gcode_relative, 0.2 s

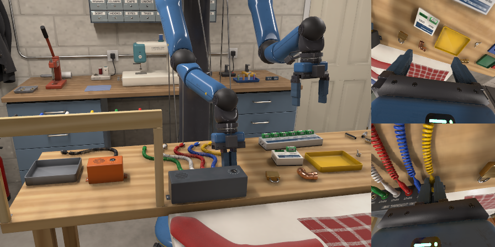R 650 -178 30, 34 -5 -94, 15 99 0, 11. L 628 109 227, 14 0 -99, 0 100 0, 94. Base. Camera 1419 -595 498, -89 31 -34, 33 94 0

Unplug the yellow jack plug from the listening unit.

T1 G91 G1 X-3.7 Y0.6 Z-0.3 A0.0 B0.0 C0.0 S0.0
